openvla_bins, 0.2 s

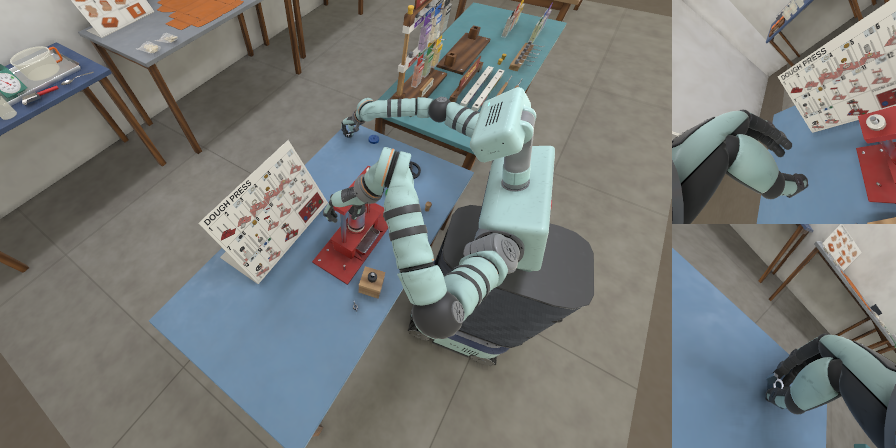R 58 -418 1482, 5 55 83, -75 -53 39, 9, tips 12 28 104, 18 50 105, 4 50 105. L 21 -20 776, 4 55 83, 100 -1 -5, 33, tips 12 -17 104, 17 -62 105, 4 -62 105. Base. Camera 1019, -5 -55 -83

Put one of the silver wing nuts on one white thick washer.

128 128 128 128 128 128 0 128 128 128 128 128 128 128 128 128 128 128 128 128 128 128 105 128 128 128 128 128 128 128 128 128 128 128 128
